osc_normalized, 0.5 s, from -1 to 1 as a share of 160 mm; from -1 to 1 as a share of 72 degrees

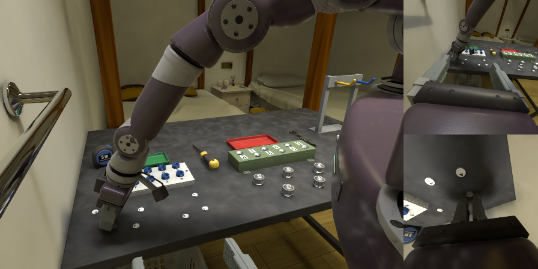R 560 74 18, 32 17 -93, -47 88 -1, 14. L 264 182 178, 79 -61 -7, -62 -78 -8, 94. Camera 151 339 411, 49 -79 -38, -85 -53 0

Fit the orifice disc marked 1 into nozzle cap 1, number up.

[0.051, -0.500, 0.284, -0.025, 0.059, -0.112, 1.00, -0.001, -0.001, 0.001, 0.000, 0.000, 0.000, -1.00]
